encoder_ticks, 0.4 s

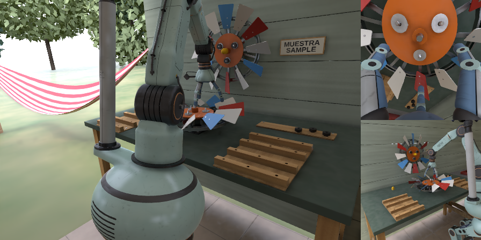R joints -20 11 106 -4 53 23, 405 154 145, 0 1 -100, 100 -1 0, 142, tips 0 -78 148, 69 40 147, -69 40 147. Torso joints 200. Base. Camera -472 -474 390, 70 64 -31, 66 -75 -6
1816,2173,3258,2003,2647,2309,142,0,-78,148,69,40,147,-69,40,147,200,0,0,2048

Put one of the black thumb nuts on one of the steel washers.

1837,2173,3256,2008,2648,2305,126,0,-69,147,60,35,147,-61,35,147,200,0,0,2048
